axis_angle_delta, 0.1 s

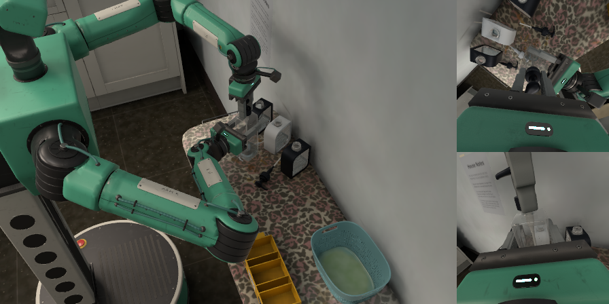R 599 -32 917, 90 44 0, 44 -90 -1, 56. L 586 -39 976, -1 0 -100, -76 -65 1, 31. Base. Camera 235 -1018 1882, 19 67 -72, 94 -34 -6

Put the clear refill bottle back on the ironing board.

right position: 0.0 0.0 0.1; rotation: -0.16 -0.09 -0.98 0.5; gripper: 5.0
left position: 0.0 0.0 0.0; rotation: -0.06 -0.05 1.00 0.7; gripper: 0.0
base: 0.0 0.0 0.0
